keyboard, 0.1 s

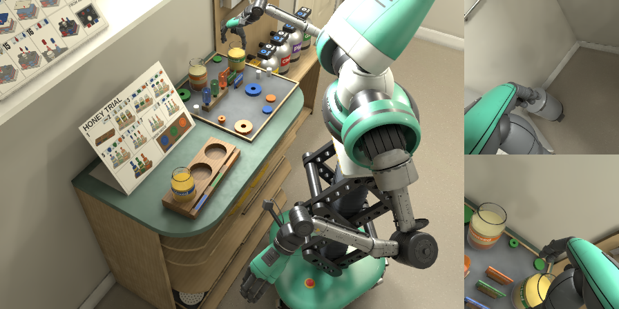R 2 1094 1612, -1 100 -1, -85 0 53, 83, tips 15 -2 124, 24 95 125, 6 96 126, -10 41 66, -21 39 60. L 71 1113 550, 1 100 -1, 79 0 61, 96, tips 15 12 123, 21 -106 124, 4 -106 125, -12 -107 122, -28 -104 102. Base. Camera 2083, 0 74 67, 100 1 0

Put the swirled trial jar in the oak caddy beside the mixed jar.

R> d3 f4 w14 e1 x1
